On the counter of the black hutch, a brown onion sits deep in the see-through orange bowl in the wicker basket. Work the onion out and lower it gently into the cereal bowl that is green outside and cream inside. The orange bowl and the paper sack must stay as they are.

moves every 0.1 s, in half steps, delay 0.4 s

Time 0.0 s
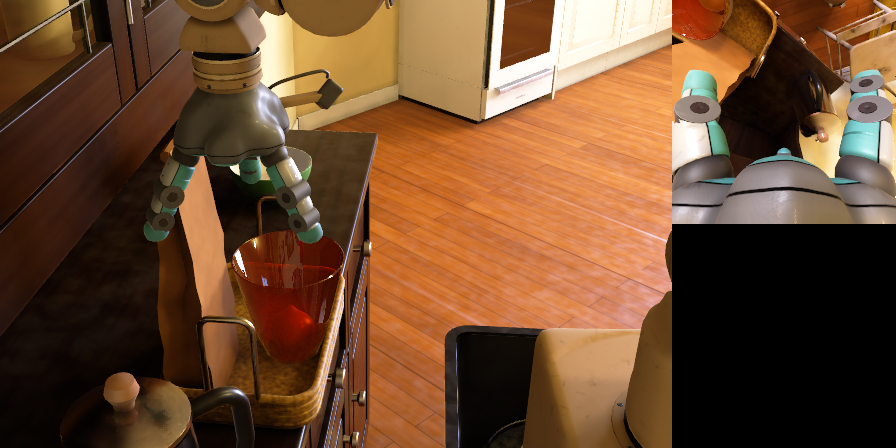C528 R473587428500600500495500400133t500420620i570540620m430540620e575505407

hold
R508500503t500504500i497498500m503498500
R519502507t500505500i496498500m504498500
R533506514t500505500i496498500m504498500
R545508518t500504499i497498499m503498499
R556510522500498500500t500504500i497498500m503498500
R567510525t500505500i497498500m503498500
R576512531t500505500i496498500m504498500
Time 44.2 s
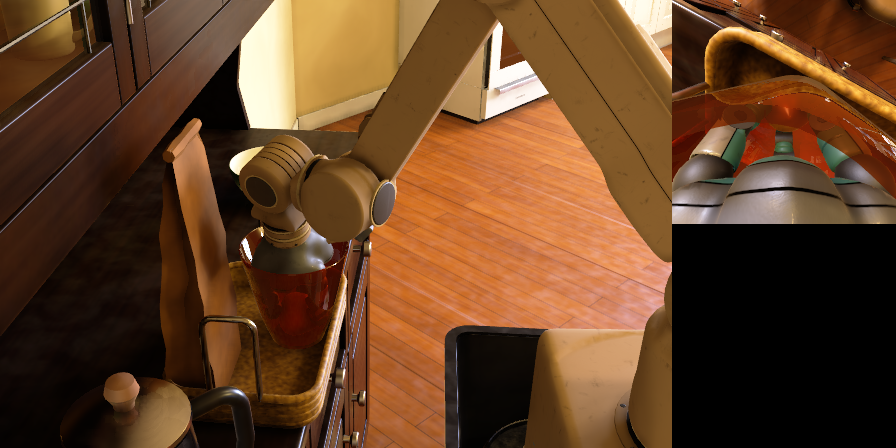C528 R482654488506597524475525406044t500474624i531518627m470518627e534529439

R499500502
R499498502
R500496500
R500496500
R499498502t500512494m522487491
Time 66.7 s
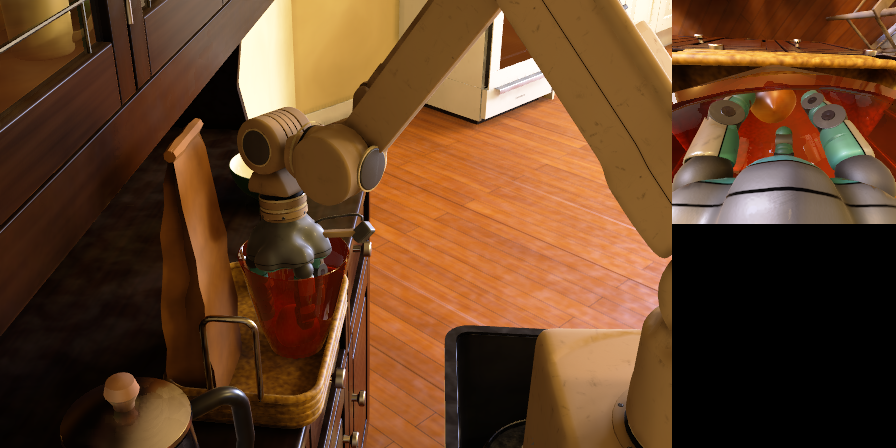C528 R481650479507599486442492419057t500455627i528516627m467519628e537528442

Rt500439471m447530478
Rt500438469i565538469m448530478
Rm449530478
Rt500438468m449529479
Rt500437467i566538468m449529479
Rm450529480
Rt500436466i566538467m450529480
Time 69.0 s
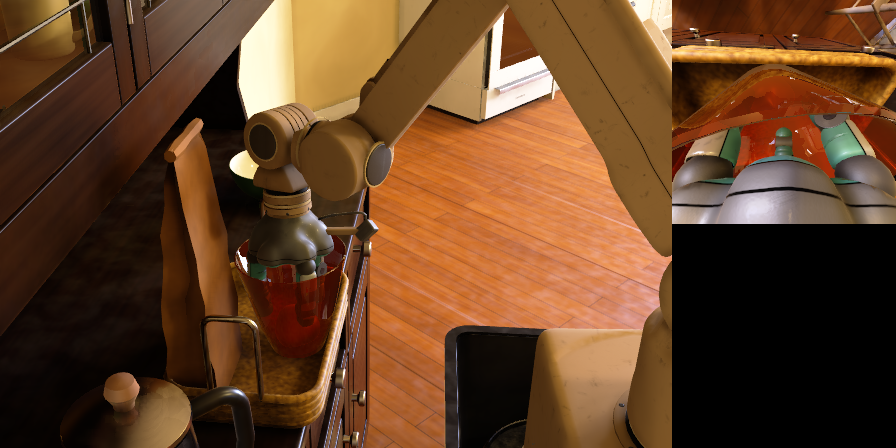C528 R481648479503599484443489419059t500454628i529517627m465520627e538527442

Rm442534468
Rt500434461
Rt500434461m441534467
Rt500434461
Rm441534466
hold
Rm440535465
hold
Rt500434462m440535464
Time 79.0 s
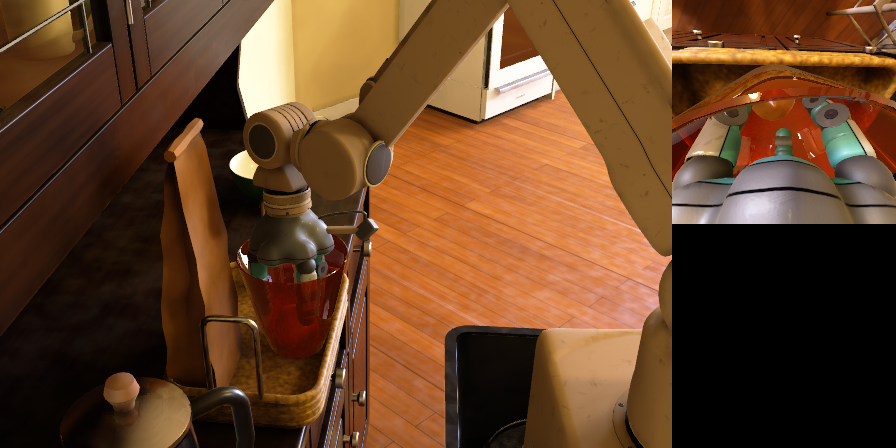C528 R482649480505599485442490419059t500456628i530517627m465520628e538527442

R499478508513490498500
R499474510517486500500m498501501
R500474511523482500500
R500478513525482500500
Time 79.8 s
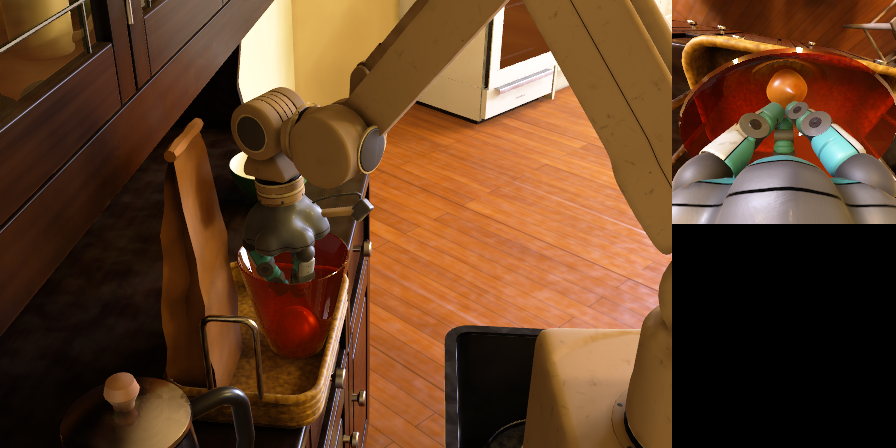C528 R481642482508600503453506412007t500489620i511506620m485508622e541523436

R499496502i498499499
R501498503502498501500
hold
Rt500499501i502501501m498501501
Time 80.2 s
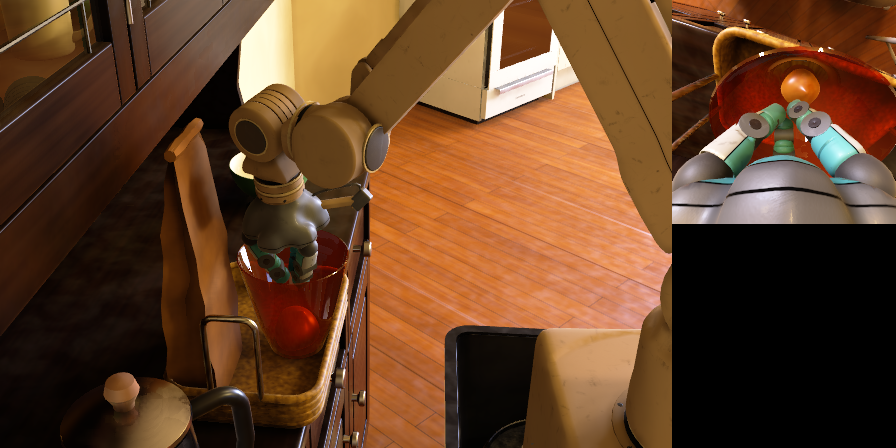C528 R481640484508599515462517409004t500492618i513507622m488507621e542521434

Rt500501499i498499498m503498498
Rt500504497i493496495m507496495
Rt500507495i490494493m510494493
Rt500504498i494497497m505497497
Rt500499501i501501501m499501501
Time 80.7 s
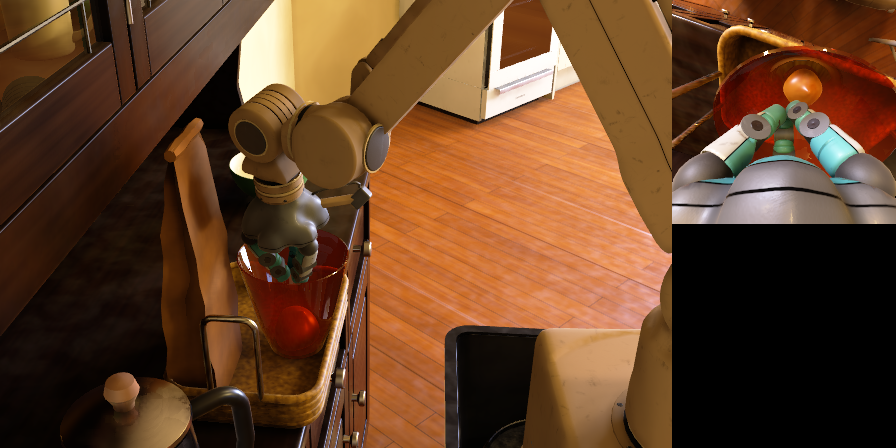C528 R481639484507598516462517409000t500493617i510506620m490506620e542521433

hold
Rt500501499i498499499m502499499
R501502496496498499500t500501500m499501501
R503508492488492498500i498499499m501500500
R506512489482486496500i496498498
R506514487480484495500
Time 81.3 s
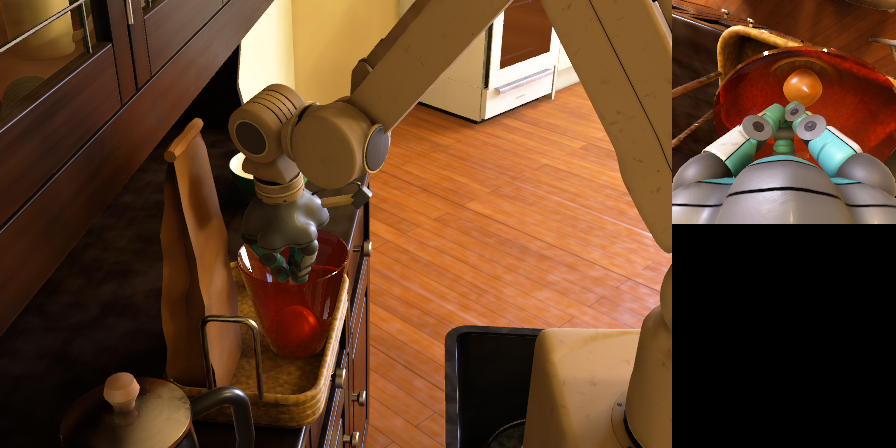C528 R481639485507598516462517409002t500491619i511506620m489507621e542521433

R505514487480484495500t500501499
R505514487480484495500
R506514489479484495500
R506514489479484495500
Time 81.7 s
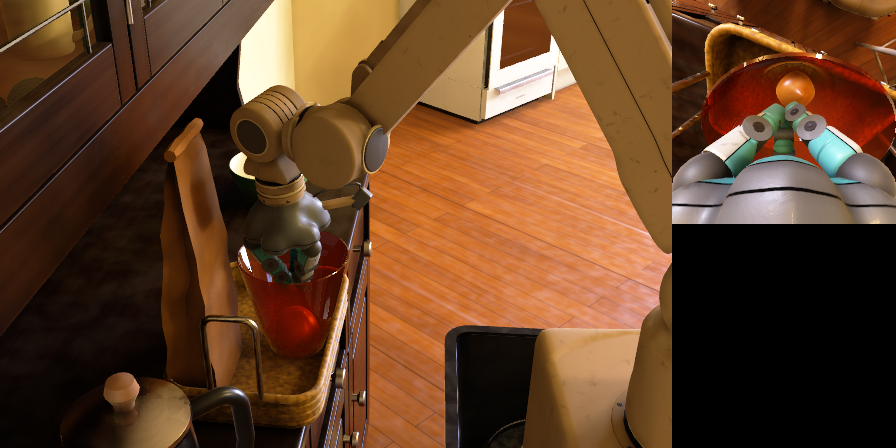C528 R482642482509599506470508405002t500491619i510506620m488507621e541522435

R505514491482486496500t500500501m497502501
R502518494i494497496m501500500
R501518496t500501499
R501514498t500501499
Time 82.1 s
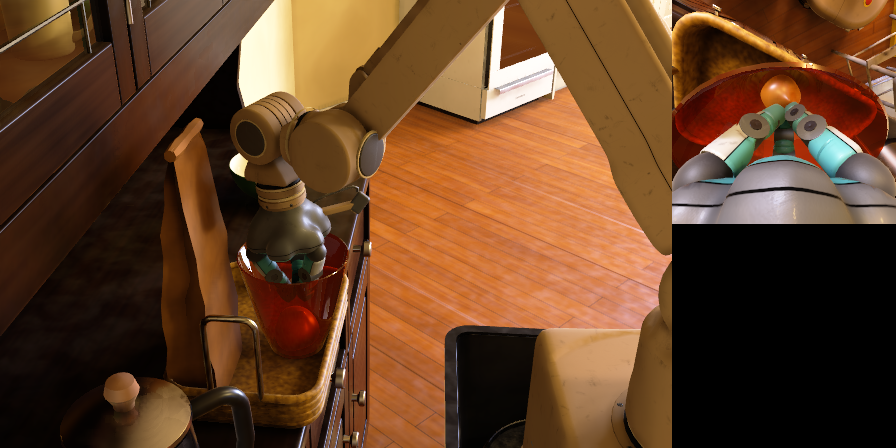C528 R483645480512599493482495402001t500491618i510506620m489507621e539525439

R500508500
hold
hold
hold
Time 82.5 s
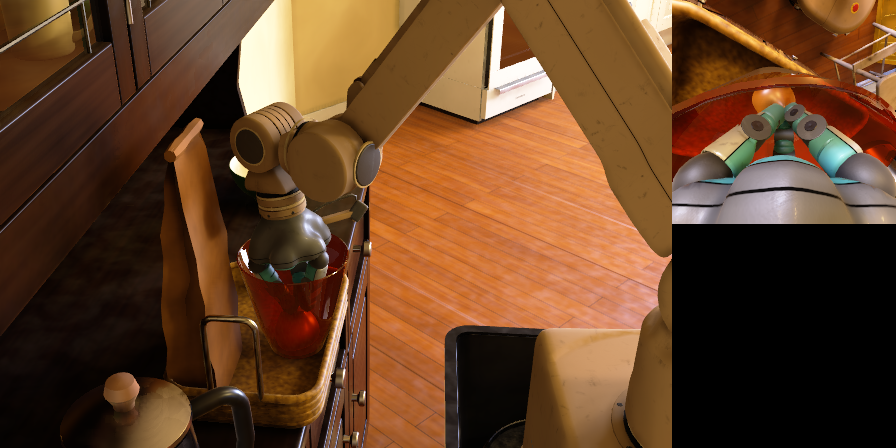C528 R483648479514599489485491402001t500491619i509505620m488507621e537527441

Rt500498501i498499498m498501501
Rt500483507i512507506m485509506
Rt500457509i536521509m464521507
Rt500441503i553530503m450529500
Rt500449496i548528497m455526494
Ri536521494
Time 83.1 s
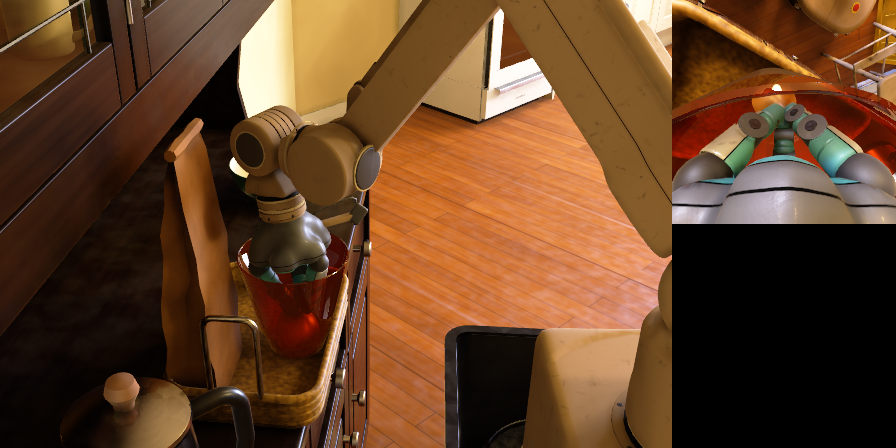C528 R483649479514599489485492402003t500489619i509505620m488507621e536528441

Rt500465493i538522493m465520491
Rt500462491i543525490m461523488
Rt500458488i548528487m457525485
Rt500455485i552530482m453527481
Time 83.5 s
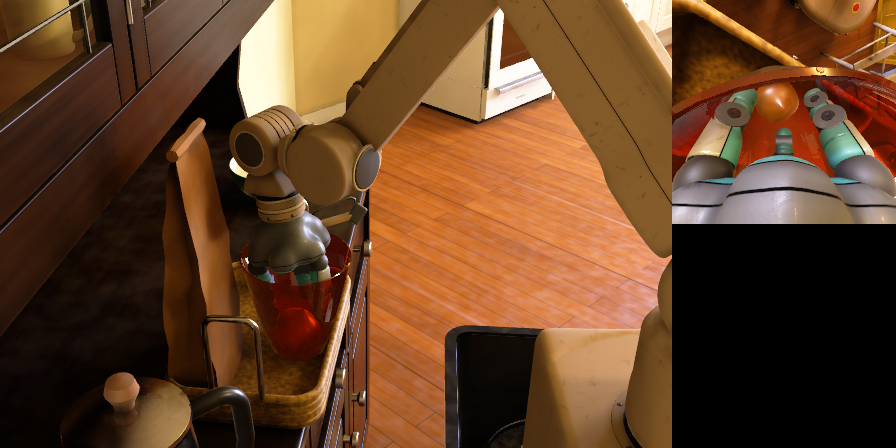C528 R483648479514599490485492402060t500456628i531518627m464521628e536527441

Rt500452482i557533478m449529478
R502510501497500497500t500448479i561535473m446531474
R504522499496500494500t500445476i562536471m446531473
R504534499494500494500t500444474i563536471
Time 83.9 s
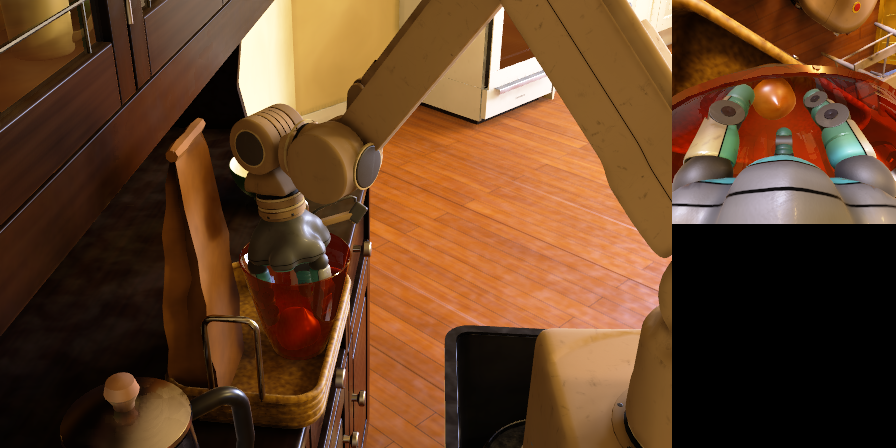C528 R483648479513599490485492401061t500453627i530517627m465520628e537527440

R506538502t500443473i563537470m446531474
R506538502494500494500t500443472i564537469m446531474
Rt500442471i564537468m446531474
Rt500442470i565538467m446531474
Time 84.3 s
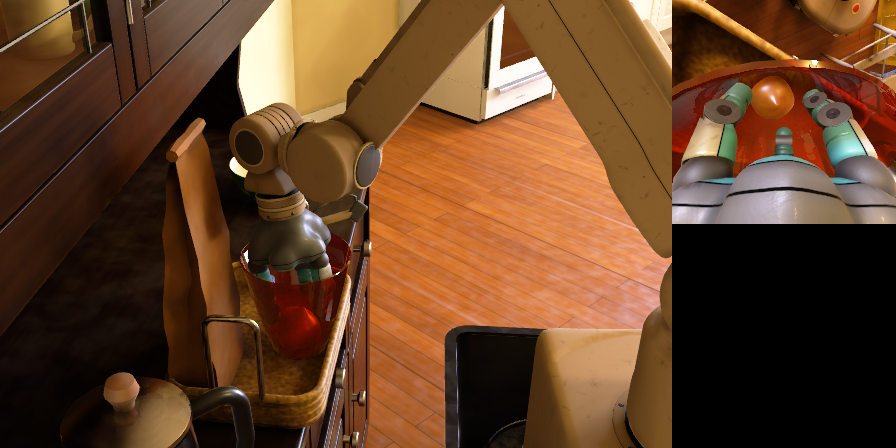C528 R483648479514599490485492401061t500452627i530517626m465520628e536527440

Rt500441469i566538466m447531474
Rt500441468i566538465m447531475
Rt500440467i566538464m447531475
R506544500493500491500t500439466i567538464m447530475
R509552499489500488500t500439465m448530476
R497502503500500500500t500443471i561535474m458524482
Rt500459483i545526485m477513482
R499504502t500470486i544525485m474515482
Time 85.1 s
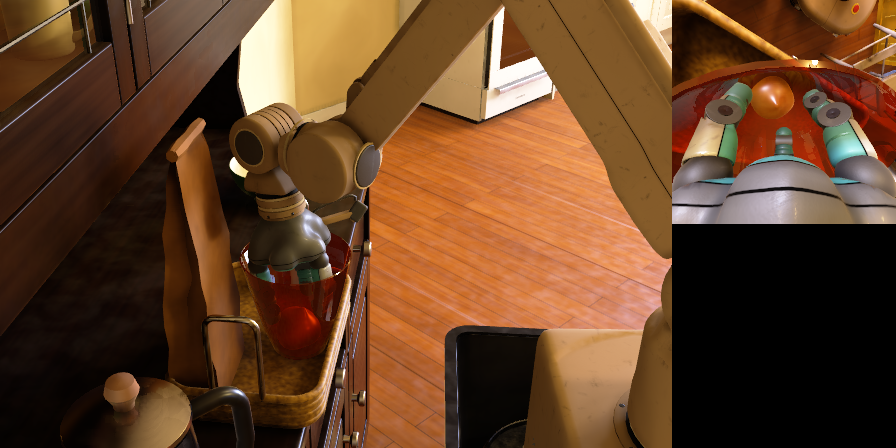C528 R483648479514599490485492401061t500451627i530517626m465520628e536527441

Rt500473486i541524487
Rt500470488i541524489m458524496
R497520503t500465489i540523490m455526501
Rt500464491i541524492m453527504
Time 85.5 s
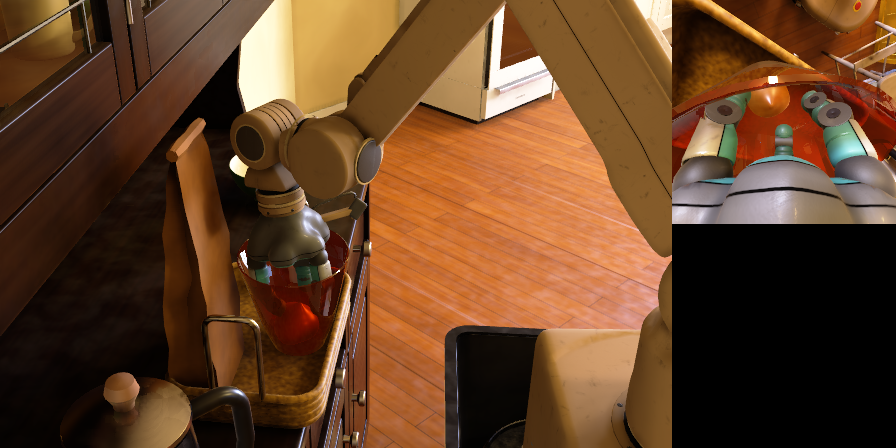C528 R483646479513599489486491401036t500461624i525514622m486508610e538526440

Rt500464494i542524495m451528506
Rt500477501i528516504m465520513
Rt500493504i509505507m482510515
Rt500496505i506504507m487508514
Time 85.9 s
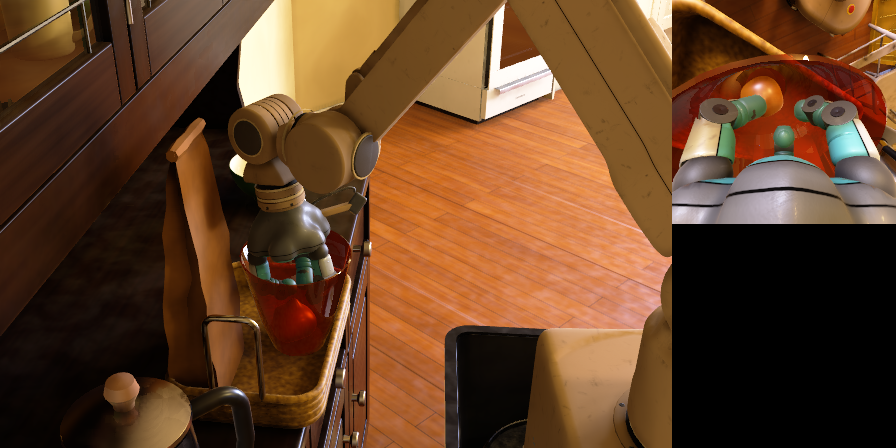C528 R483645479515598488485490402022t500471616i519511613m489507604e538526440

Rt500498503i504502505m490506510
Rt500501502i500500503m495503506
Rt500504501i499499502m499501504
Ri497498502m501499505
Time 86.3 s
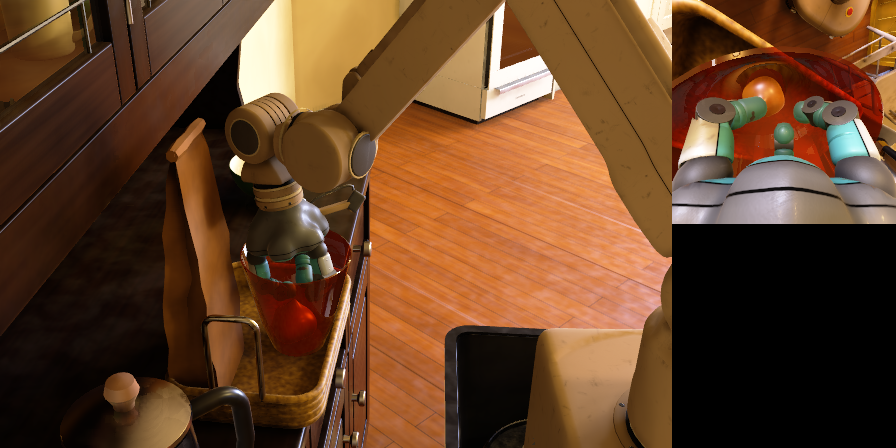C528 R483645479516598489485491402028t500468618i520512617m485509613e537527440

Rt500505500i495497503m503498504
Rt500506500i494497502m505497501
Rt500506500i494497500m505497499
R500500500t500506499i495497498m505497498
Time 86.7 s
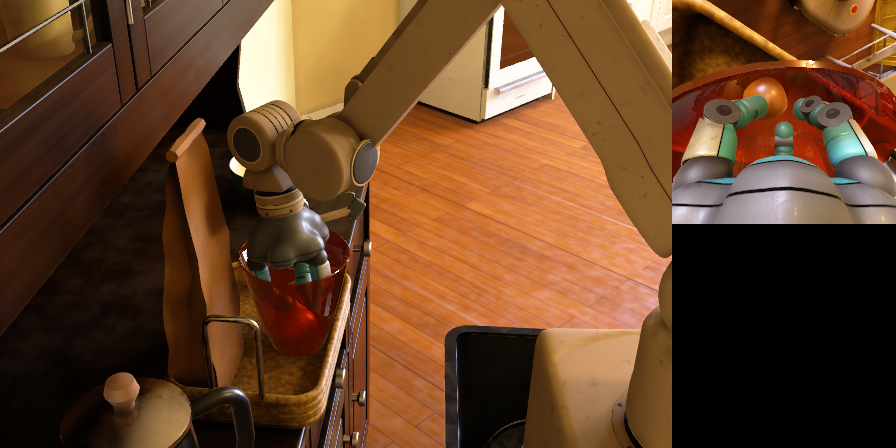C528 R483648479514598489485491401027t500471620i519511620m482510620e537527441

Rt500506500i496498498
Rt500505500
Rt500505500
Rt500506500
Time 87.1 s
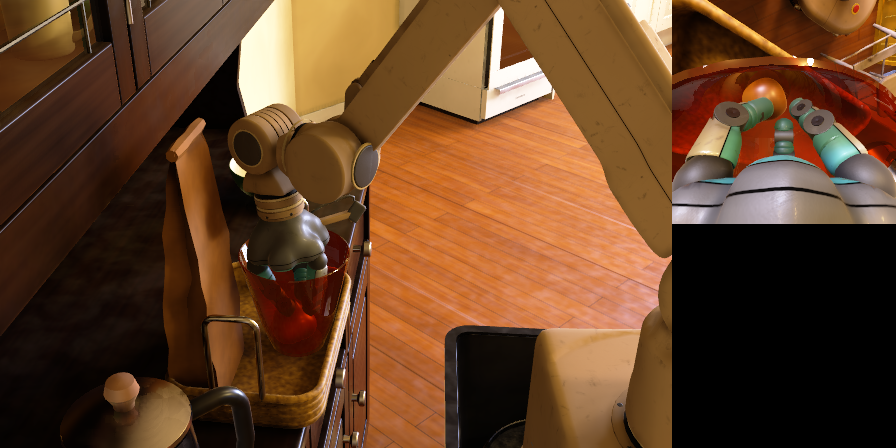C528 R483648479514599490485492401014t500479620i513508622m487507621e536527440

Rt500506500
Rt500506500m496502502
Rt500506499i503502502
Rt500505498
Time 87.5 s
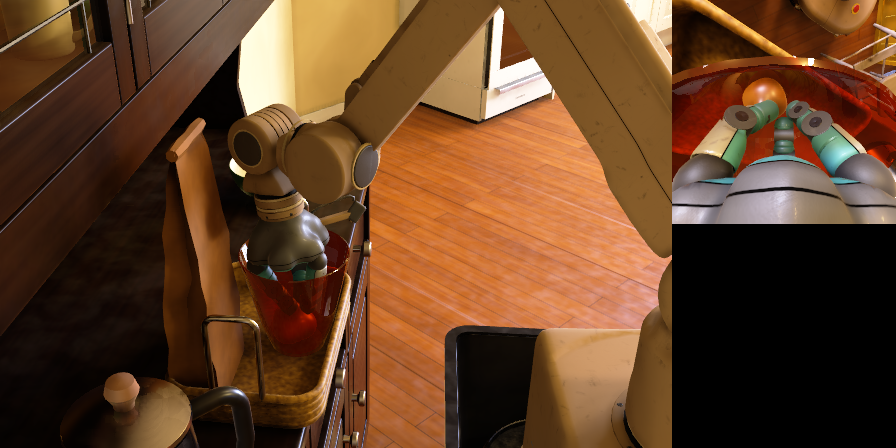C528 R483648479514599490485492401008t500484620i512507621m489507621e536527440

Rt500502499i499500500m501499500
Rt500504497i493496496m507496496
Rt500501499i498499499m502499499
Rt500501500i499499499m502499499
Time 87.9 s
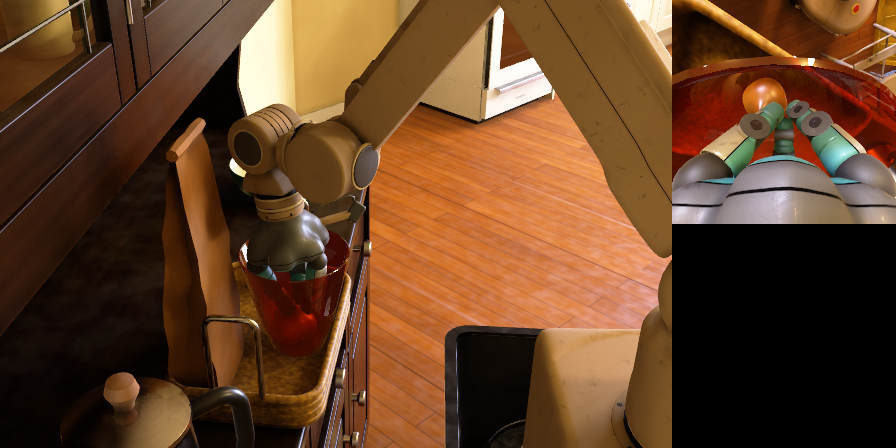C528 R483648479514599490485492401008t500490619i514508623m486508622e536527440

Rm502499499
hold
hold
hold
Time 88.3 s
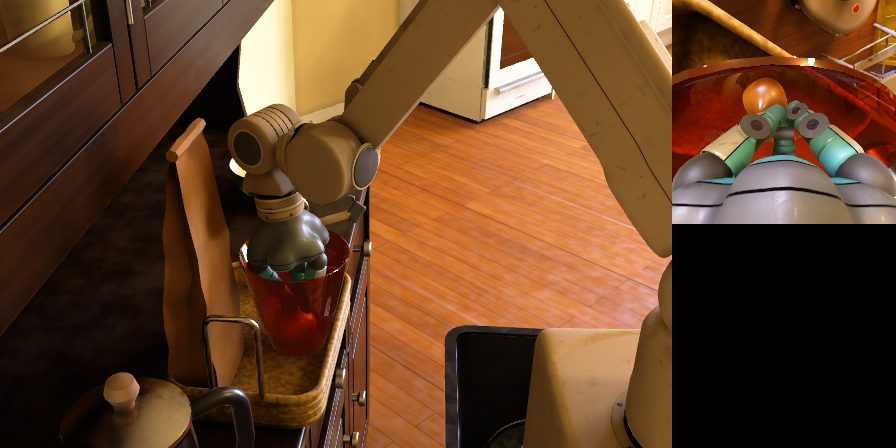C528 R483648479514599490485492401002t500492618i512507621m489506621e536527441

Ri503502502
hold
Rt500498501i501500500m501500500
Rt500501500i497498498m502499499
hold
Ri497498498m504498498
Ri498499499m503498498
Rt500502499i497498499m504498498
R500496500
hold
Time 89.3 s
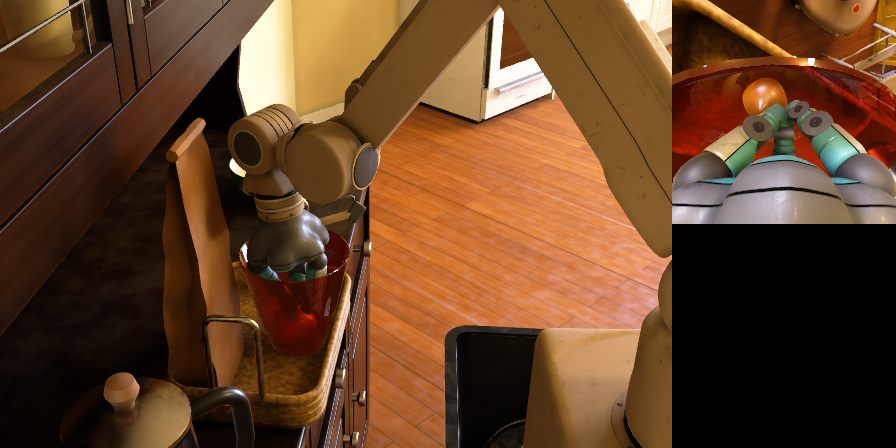C528 R483648479514599490485492401002t500492618i512507621m489506621e536527441

Rt500503498m504497497
hold
hold
hold
R504480501501500503500t500499500i501501501m501499499
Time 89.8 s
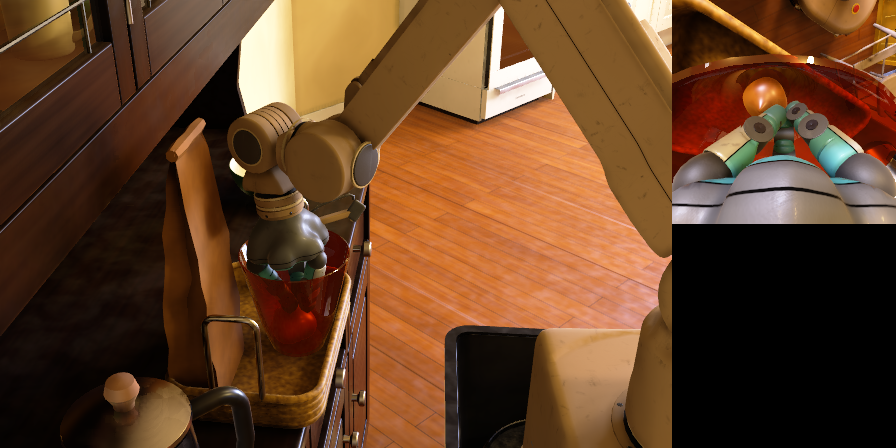C528 R483648479514599490485492401000t500492618i511506621m490506620e537527440

R505464504507500505500i501500500m502499499
R504462506513500506500
R499472508517498506500i499499499
R497480509519498507500i497498498
R497482509521498507500
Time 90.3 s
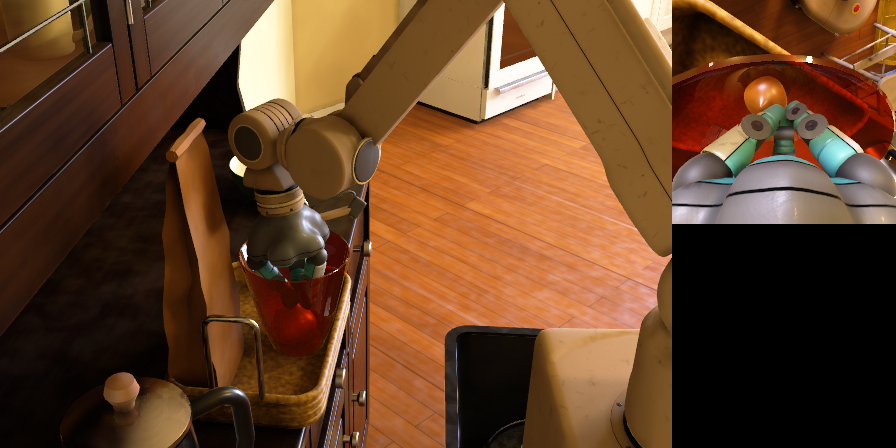C528 R483644480512599492486494401001t500491619i511507621m491505620e539525439

R497486508520500505500t500497501i497498498
R497488508518500504500i499500500m502499499
R498494506t500500499i497498498m505497496
hold
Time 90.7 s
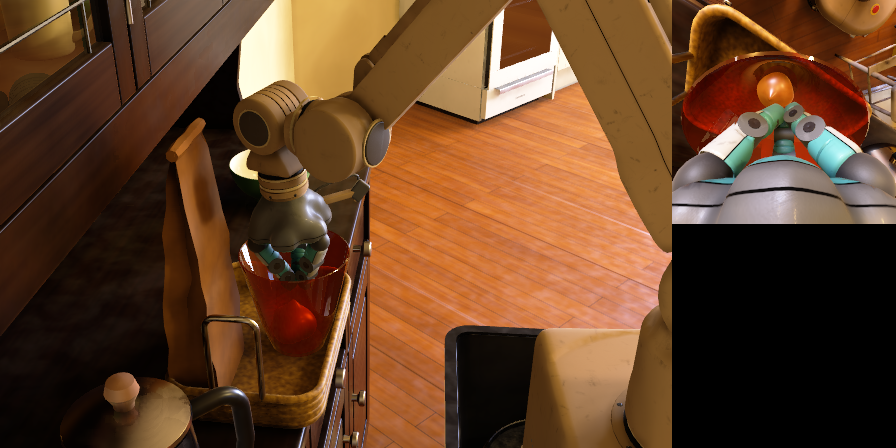C528 R483639482507600507487507401000t500490619i509505620m490506620e543520434

Rt500502499
hold
hold
hold
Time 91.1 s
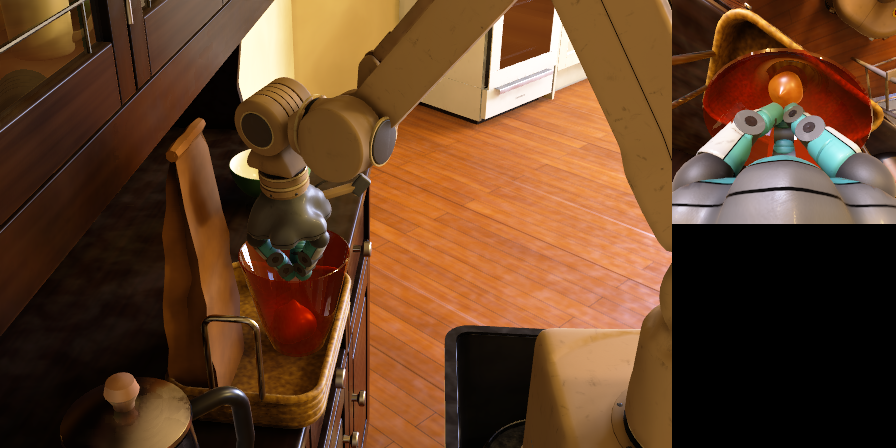C528 R482638483506599512487513402000t500489618i508505619m491505619e544519433

R499512504503500503500
R495526507507502505500
R493532508509502505500
R493532508507502505500
R496530505
R499530502
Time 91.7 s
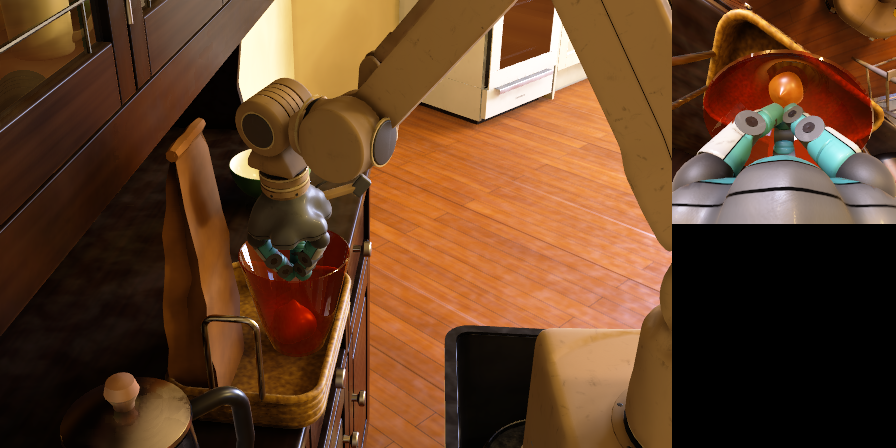C528 R482639483505599514486514402000t500489619i508505619m491505619e543520433

R500526500
R500522500
R502514501
R502510501
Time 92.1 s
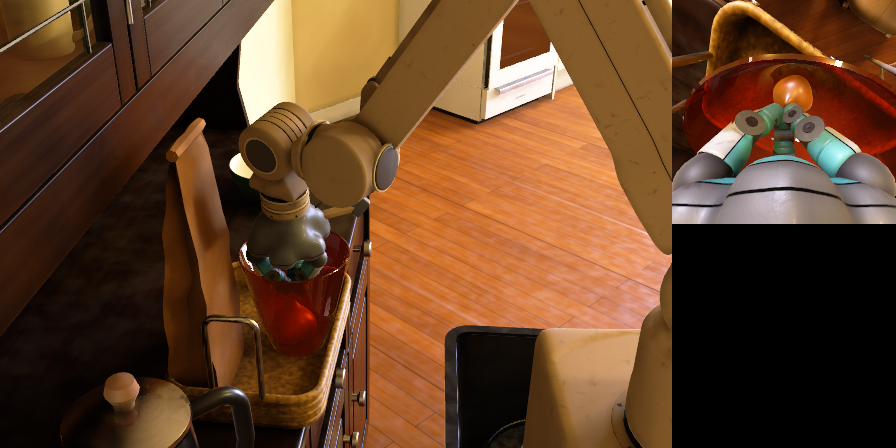C528 R481646484502598517485518403000t500489619i508505619m491505619e539523436

R503512503
R504514506m503498497
R506516508504500499500
R507516509507500498500
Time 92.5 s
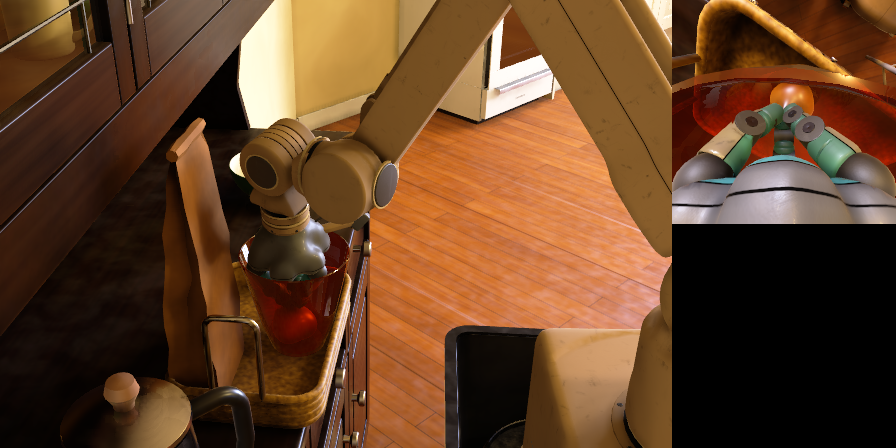C528 R481650484502598517485518403000t500489619i508505619m491505619e537525437

Ri498499499
R504516506m503498498
hold
hold
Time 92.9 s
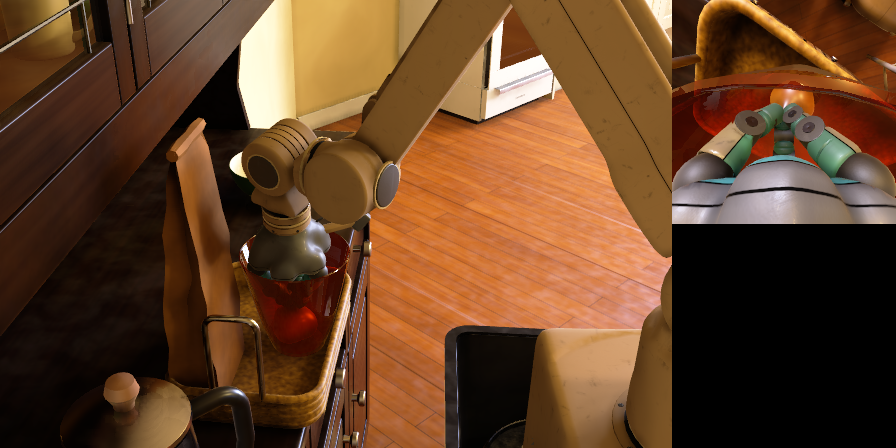C528 R481650485501598519484519403000t500489619i508505619m491505619e537525437

Rt500498501i501501501m499500500
Rt500481507i517510507m484509507
Rt500454508i540523508m460523509
Rt500443503i555532501m445532504
Rt500447494i550529495m443533501
R499510504m459524493
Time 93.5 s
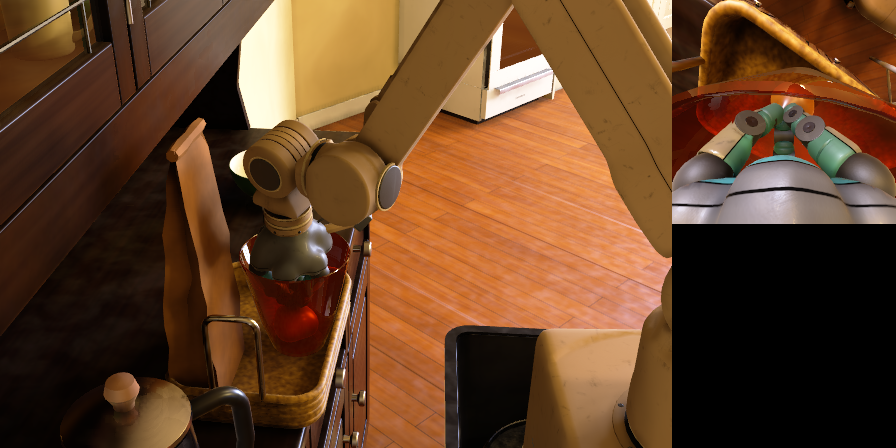C528 R481650485502598520484520403001t500488619i509505620m491505619e538525437

Rt500455491i537521490m461523490
Rt500453491i541523488m458525488
Rt500448488i544525484m454527484
Rt500444485i547527481m451528481
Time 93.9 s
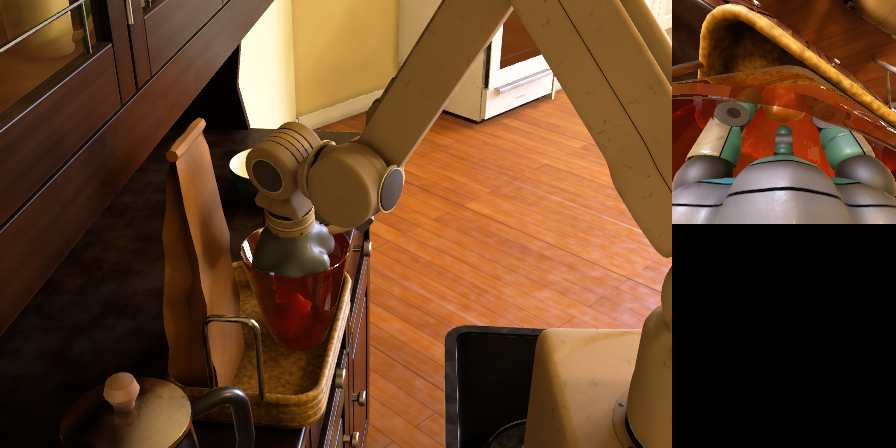C528 R482651485501598519484519403057t500462627i535520628m466519628e538525437

Rt500445485i544526484m454526484
R499514502505500498500t500491501i510506500m489507500
R501520503508500496500t500522495i482490496m517490496
R501526503t500523494i477487493m522487493
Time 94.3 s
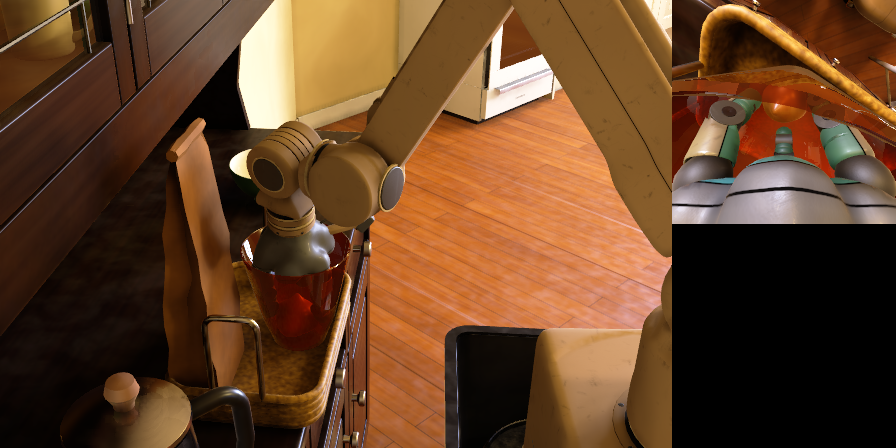C528 R482651486501598519484519403058t500462626i535520628m466520628e537525438

R501526503t500523494
R500512500t500514495i486492495m513492495
Rt500513493i481489492m518489492
Rt500514492i480489492m520489492
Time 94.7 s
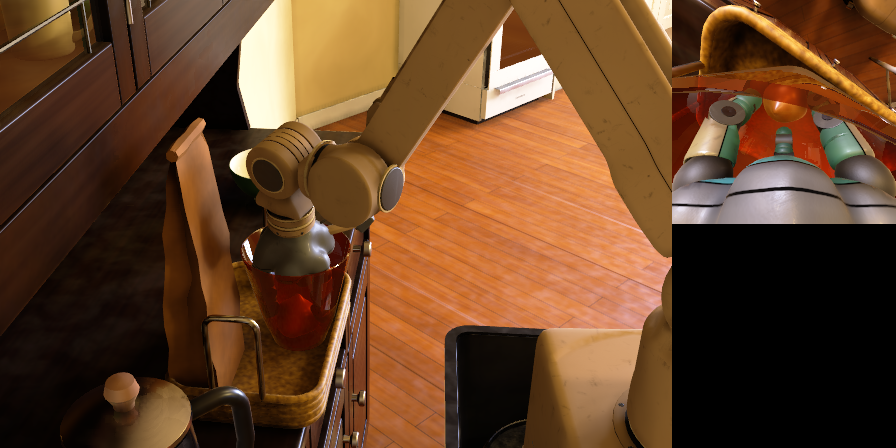C528 R482652486502598520485521403045t500470625i530517627m470517627e536527438

hold
R499512502t500512494i483490493m517490493
Rt500509495i485491494m515491494
Rt500491502i501500500m499500500
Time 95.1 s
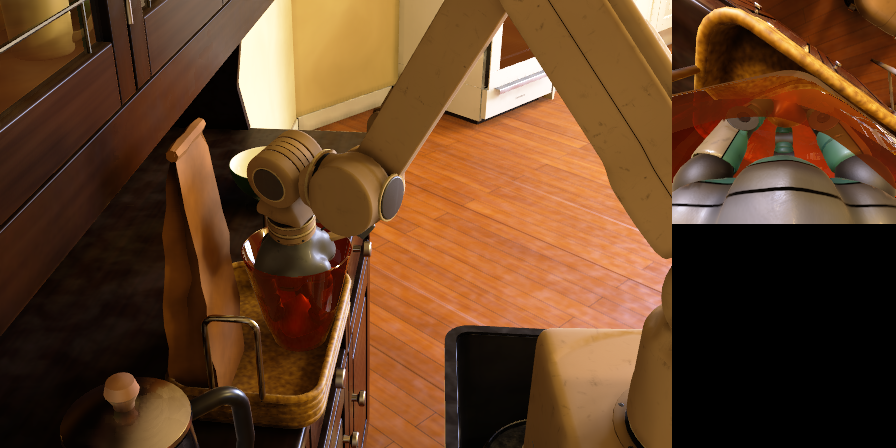C528 R482653486502598520484521403038t500476624i528516627m472516627e536527438

Rt500469503i523513500m477513500
Rt500453499i537521495m463521495
Rt500456496i540523492m460523492
Rt500454495
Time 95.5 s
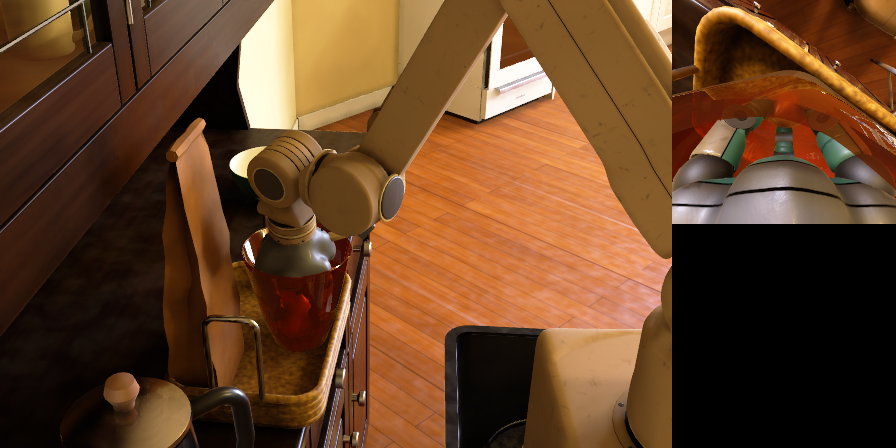C528 R482653486502598520484520403039t500475624i528516627m472516627e536527438

Rt500453495i544525490m455526490
Rt500445490i548528486m450529487
R497514501t500438485i552530483m445532483
Rt500436483i555532478m441534478
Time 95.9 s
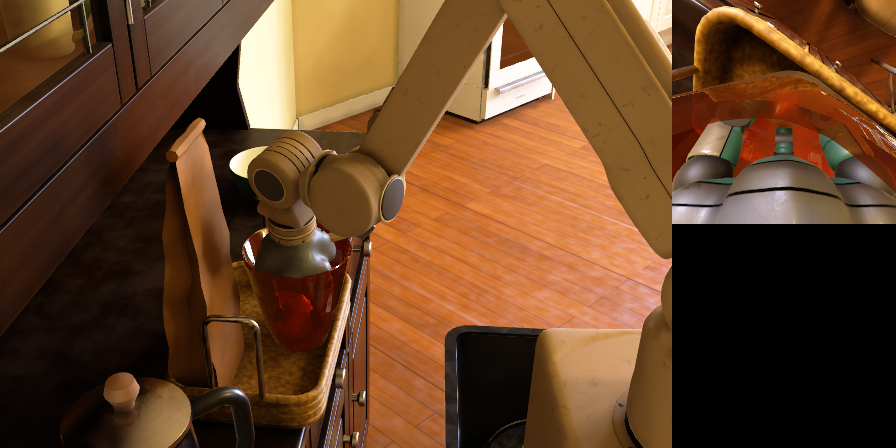C528 R482653486502598521485521403045t500468625i530517627m473516627e536527438

Rt500447492i543525490m454526490
R499520504506500500500t500489502i501501500m496503500
R497524508510500497500t500516497i482490495m513493496
R499526510511500498500t500521494m514492495
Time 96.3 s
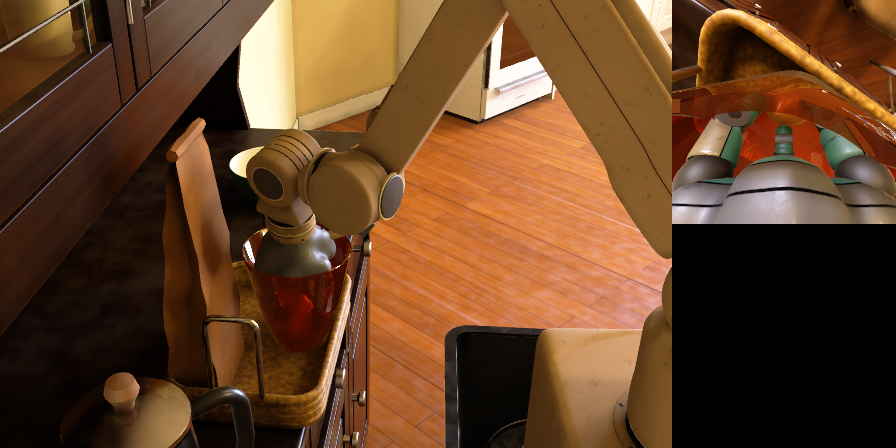C528 R483652486503598521485521403050t500468625i534520628m470517627e536526438

R497524508t500521494i484491495m512493496
Rt500514494i483490495m513492495
Rt500515492i477487491m518489492
Rt500515492m519489492
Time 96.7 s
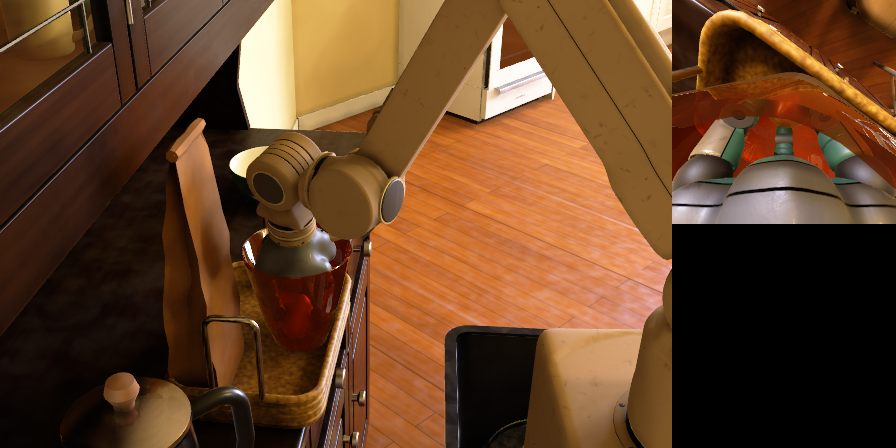C528 R483653486503597524485524404040t500477625i531518627m473516627e535527438

hold
Rt500514494i479488493m517490493
Rt500508496i484491495m513493495
Rt500487503i501501500m494503501
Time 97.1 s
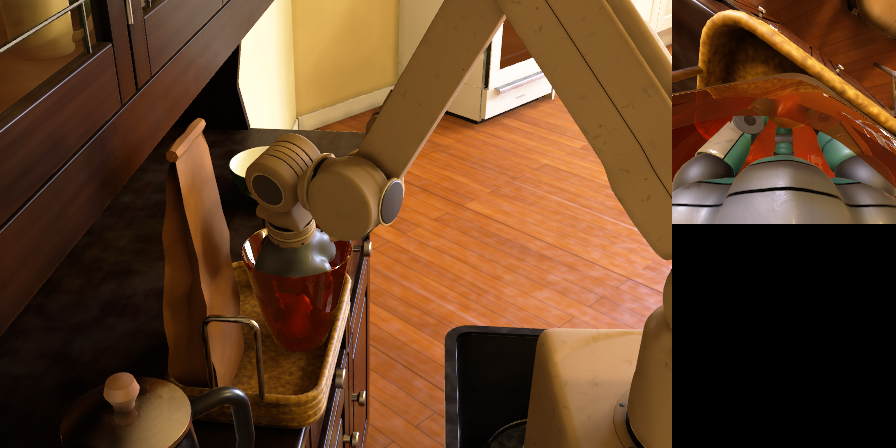C528 R483653486503597523485524404039t500478624i531518628m473516627e535527438

Rt500465502i524514498m476514500
Rt500450497i534520494m461523494
Rt500450494i537521492m462522494
Rt500454496i536521492
Rt500448494i540523490m457525492
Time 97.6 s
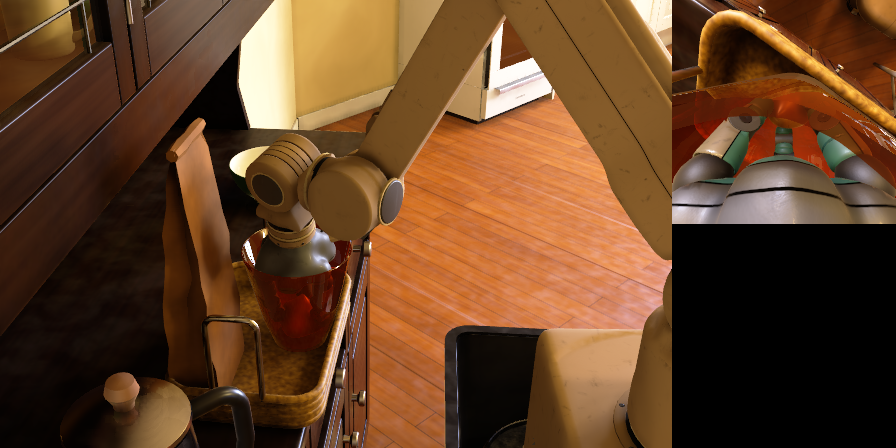C528 R483653486503597523485523404046t500470626i533519628m471516627e535527438

Rt500439488i543525487m452527489
R498522506t500436486i547527483m448530484
Rt500429479i550529480m447531480
Rt500446493i537521491m462522491
R500522506t500486503i502501500m496502500
R502522505t500511498i483490495m521488493
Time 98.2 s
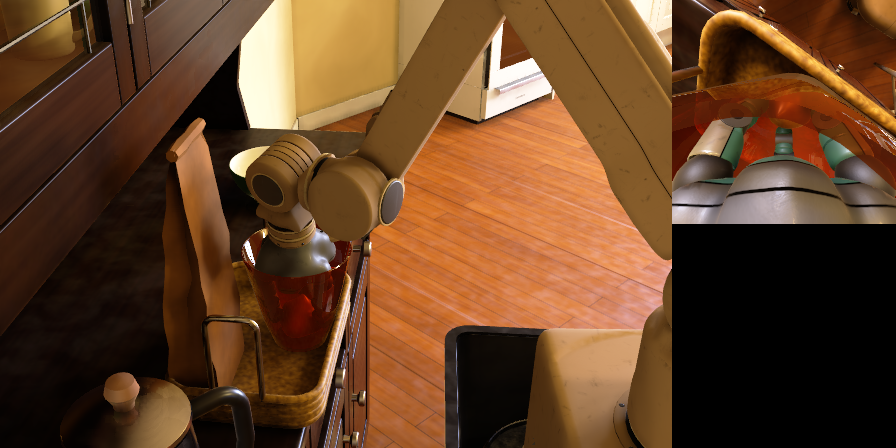C528 R483653486503597524485524404050t500470625i533519628m468519628e535527438

R502526505t500519494i482490495
R500526506t500520493m516491495
R500526506t500515493i481489494m517490494
Rt500517491i476486491m522487491
hold
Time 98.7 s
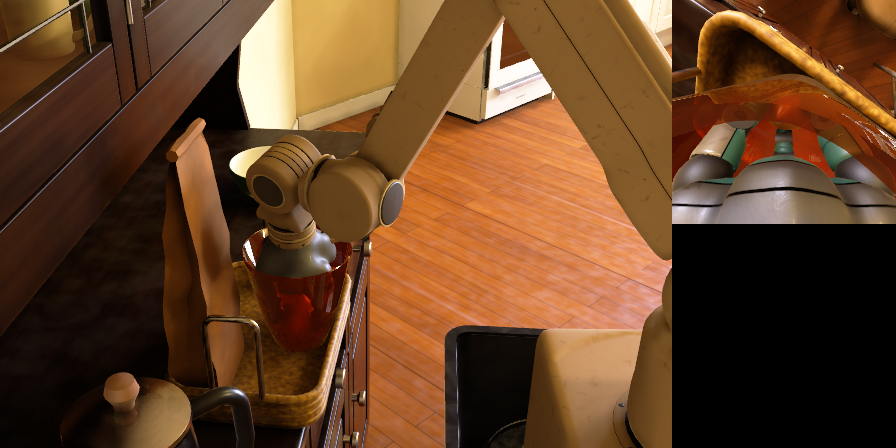C528 R483654486503597523485523404043t500475625i531518628m470517627e535527438

hold
Rt500514494i480488493m520489493
Rt500498500i492496498m506497499
Rt500472503i515509500m483510500
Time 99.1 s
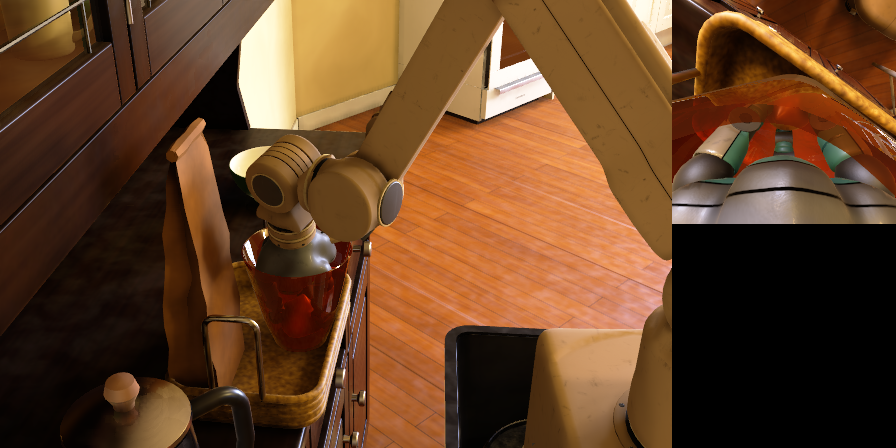C528 R483654486504597522485523404043t500476625i531518628m470517627e535528439

Rt500455499i532519495m465520495
Rt500449494i537521492m462522492
Rt500450495m464521492
Rt500446493i539522491m461522491
Rt500442491i543525488m457525488
Rt500434486i547527485m454527485
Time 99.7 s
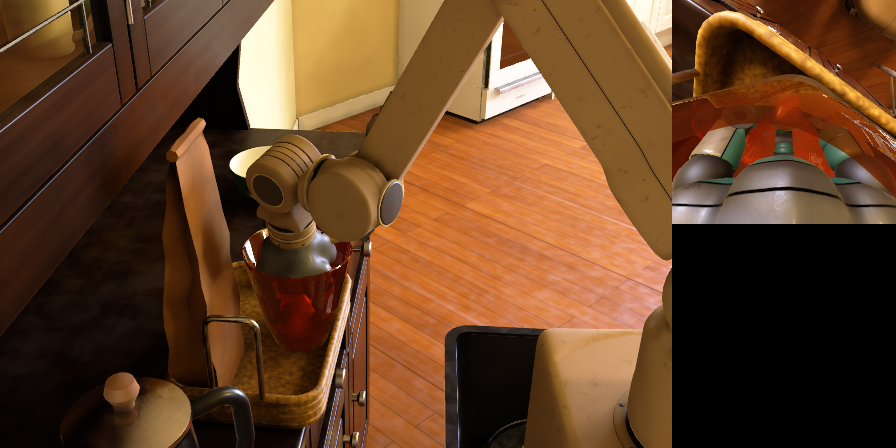C528 R483654486504597522485522404048t500471625i532519628m468519628e535528439

Rt500431482i550529481m450529481
Rt500425476i554531477m447531477
R500524506t500467501i517510499m483510499
R499522508513500500500t500496502i486492496m514492496
Rt500518494i484491495m517490495
R501526509t500519494i483490495
R501528509t500518493i483490495m517490495
R499528508t500517492i478487492m522487492
Rt500520490i473484489m527485489
Rt500522488i470482486m530483486
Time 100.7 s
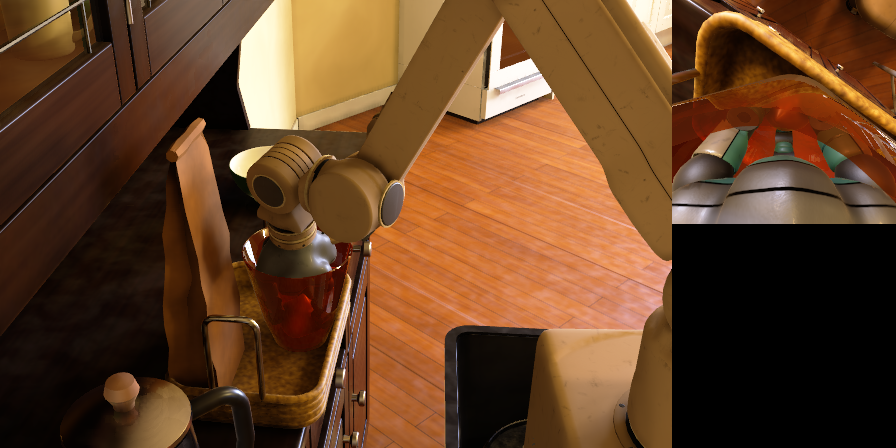C528 R483654486503597523484523404044t500475625i531518628m469518628e535528439

R499528508
Rt500517492i474485489m526485489
Rt500502499i487493497m512493497
Rt500475502i512507500m487507500
Rt500453498i530518496m469518496
Rt500450495i535520493m465520493
Rt500452496
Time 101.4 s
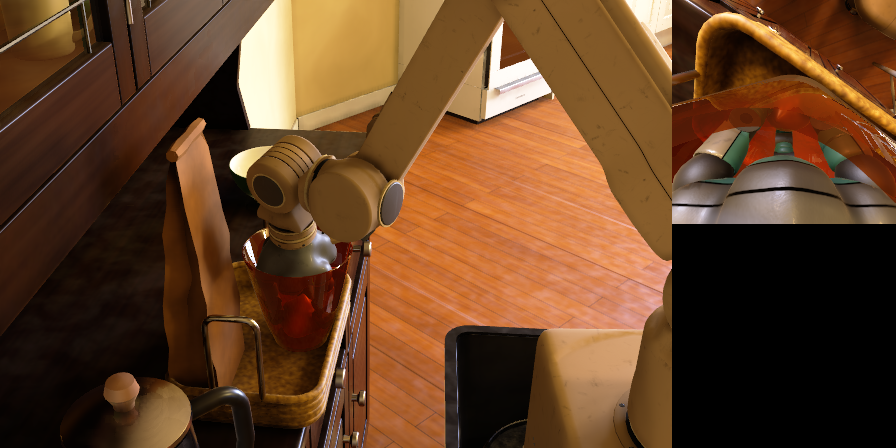C528 R483654487504597522484523404044t500475625i532518628m469518628e535528439

Rt500448494i537521492m464521492
Rt500443492i541524490m460523490
Rt500436488i545526487m456526487
Rt500433485i548528483m452528484
Rt500427479i552530479m448530480
